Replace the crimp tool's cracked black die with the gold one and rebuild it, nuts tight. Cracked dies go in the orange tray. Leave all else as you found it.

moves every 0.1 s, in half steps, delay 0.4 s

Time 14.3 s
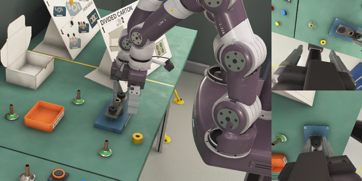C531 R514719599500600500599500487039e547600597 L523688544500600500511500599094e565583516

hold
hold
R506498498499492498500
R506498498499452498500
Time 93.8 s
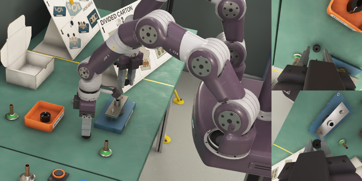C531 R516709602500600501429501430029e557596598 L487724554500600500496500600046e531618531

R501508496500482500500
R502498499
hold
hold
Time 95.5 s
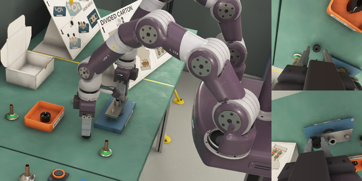C531 R515719599500600500472500404029e551602597 L487724554500600500496500600046e531618531

R501498497501604502500 L504540499498500501500
R501498497501604502500 L502522499499500503460
R501498497501606502500 L504508499501500502460
R503498497500606500500 L502496499500500500460
R503498497500606500500 L501468497500500500490
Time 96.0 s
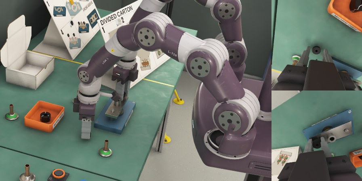C531 R514719598500600500436500423029e551602597 L487730554500600500496500600046e529623532

R504498499501606502500 L500436500500500500490
R504498499501606502500 L504420499500500500490
R506498498500606500500 L504420499
R506498498500606500500 L502418499
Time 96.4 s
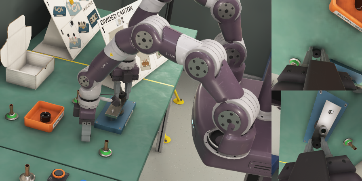C531 R514719598500600500401500490029e551602596 L488731554500600499496501600028e529622532

R505498496500606500500 L502424499
R507498495500606500500 L502452499
R507498495500606500500 L501482497
R507498495500606500500
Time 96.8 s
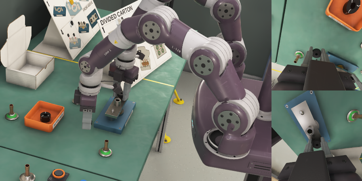C531 R514719598500600500422500563029e551602597 L488715554500600500496500600028e535611529

R507498495500606500500 L503498497
R507498495500606500500
R506498494500606500500
R506498494500606500500
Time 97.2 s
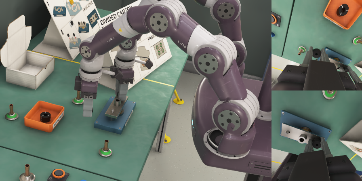C531 R513719599499600500489500599029e551602597 L487707554500600500496501600028e536608528

R506498494500606500500
R506498492500606500500
R506498492500606500500
R506500492498606501500
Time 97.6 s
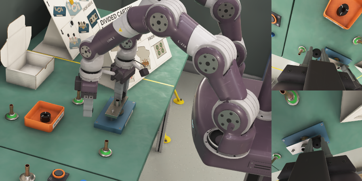C531 R513719599499600500562500579029e551602597 L488707554500600500496500600028e536608528

R504500492498606501500
R504500492498606501500
R503500490498606501500
R501500491498606501500
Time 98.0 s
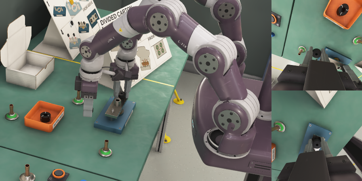C531 R514719600500600501599500513029e551602597 L488707554500600500496500600028e536608528

R502500493499606503500
R502500493501606502500 L501498496
R502500493501598502500
R500500494501562502500
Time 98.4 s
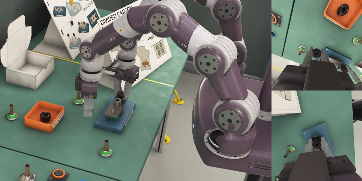C531 R514719599500600500579500439029e551602597 L488707554500600500496500600028e536608528

R501498496500524500500
hold
hold
hold
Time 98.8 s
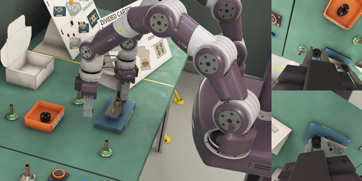C531 R515719599500600500520500402029e551602597 L488707554500600500496500600028e536608528

hold
hold
L503498497
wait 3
R501500496500498500510
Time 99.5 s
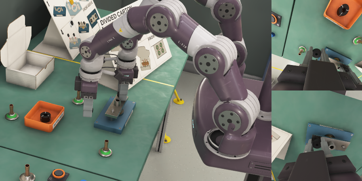C531 R515719599500600500515500401029e551602597 L488707554500600500496500600028e536608528

hold
hold
hold
R502498499500476500500
R502498499500432500500
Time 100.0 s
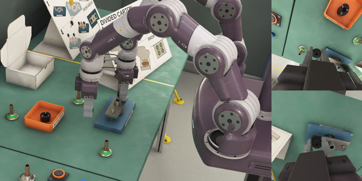C531 R514719599500600500515500401039e551602597 L488707554500600500496500600028e536608528

R502498499500398500500
R502498499500388500500
R502498499500388500500
R502498499498388501500
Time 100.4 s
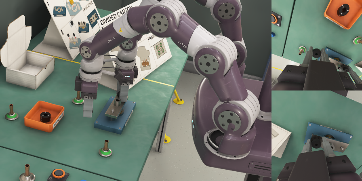C531 R514719599500600500537500407039e551602597 L488707554500600500496500600028e536608528

R501498497498386501500
R499498498500386500500
R502498499500388500500
R502498499499388498500
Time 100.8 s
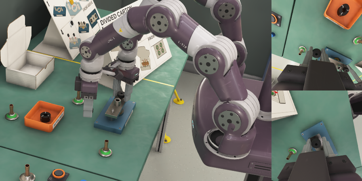C531 R514719599500600500593500464039e551602597 L488707554500600500496500600028e536608528

R502498499500388500500
R502498499500388500500
R502498499500388500500
R501498497500388500500
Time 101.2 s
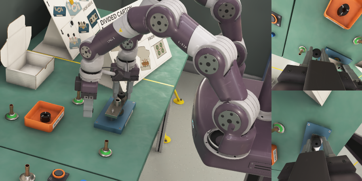C531 R514719599500600500589500545039e551602597 L488707554500600500496500600028e536608528

R501498497500386500500
R502498499500386500500
R500498500500388500500
R502498499500388500500
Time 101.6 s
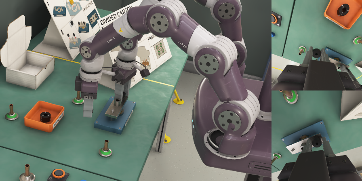C531 R514719598500600500528500596039e551602597 L488707554500600500496500600028e536608528

R502498499502388499500
R502498499502388499500
R501498497500388500500
R501498497500386500500
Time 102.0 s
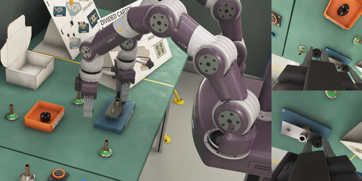C531 R514719598500600499447500585039e551602597 L488707554500600500496500600028e536608528

R502498499500412500500
R502498499500456500500
hold
hold
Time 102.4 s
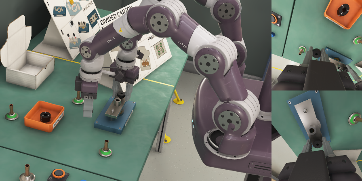C531 R514719598500600500402500519039e551602597 L488707554500600500496500600028e536608528

R502498499500502500461
hold
hold
hold
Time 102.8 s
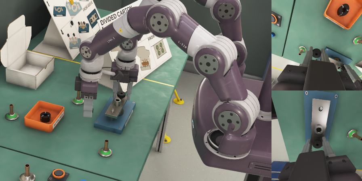C531 R514719598500600500400500499039e551602597 L488707554500600500496500600028e536608528

R504500499500524500500
R504500499500568500500
R504500499500602500500
R504500499500614500500
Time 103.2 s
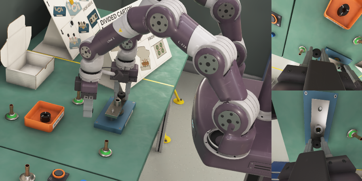C531 R514719598500600500400500500029e551602597 L488707554500600500496500600028e536608528

R506500500500614500500
R506500498500614500500
R508500497500614500500
R508500497500614500500
